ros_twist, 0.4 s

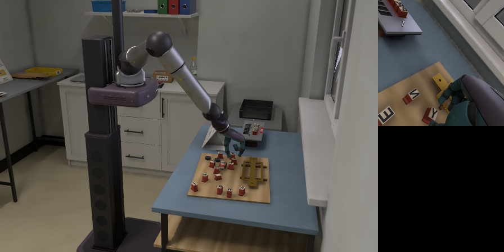R 573 -94 57, 1 -1 -100, 91 42 0, 21, tips 15 22 125, 15 71 125, 6 44 74, -10 41 66, -22 39 59. Base. Camera 750 -1660 750, -22 91 -34, 97 24 1

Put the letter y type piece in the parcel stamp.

twist: {linear: {x: 0.000, y: -0.001, z: -0.014}, angular: {x: 0.00, y: 0.00, z: 0.00}}
gripper: {position: 0.017}
thumb: {thumb_x: 0.000, thumb_y: 0.012, thumb_z: -0.003}
index: {index_x: 0.001, index_y: -0.008, index_z: -0.004}
middle: {middle_x: 0.000, middle_y: 0.000, middle_z: 0.000}
ring: {ring_x: 0.000, ring_y: 0.000, ring_z: 0.000}
little: {little_x: 0.000, little_y: 0.000, little_z: 0.000}
cmd_vel: {linear: {x: 0.000, y: 0.000}, angular: {z: 0.000}}
